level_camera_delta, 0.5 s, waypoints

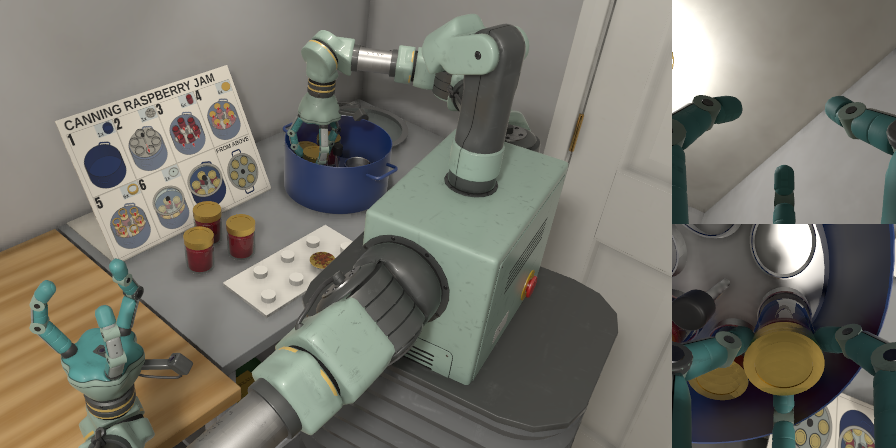R 1 810 1395, -3 100 -3, -69 -4 -72, 52, tips 0 -34 146, 29 17 146, -30 17 146. L -239 532 588, 0 -100 0, 43 0 90, 72, tips 0 43 147, 38 -22 147, -39 -22 147. Base. Camera 926, 3 58 81, 100 -6 0

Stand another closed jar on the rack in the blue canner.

R500511499500500500485t500517494i479487491m521486491 L500500500500500500501t500499500i500500500m501500500 B500500500
